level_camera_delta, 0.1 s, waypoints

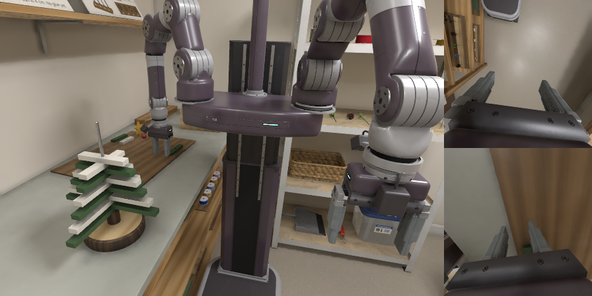R -255 467 1034, 0 100 0, -95 0 32, 44. L 241 293 326, 0 100 0, 98 0 -22, 94. Base. Camera 531, 1 39 92, 100 -2 0

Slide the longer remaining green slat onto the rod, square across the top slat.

R500500501500500500500 L500499501500500500500 B470500500
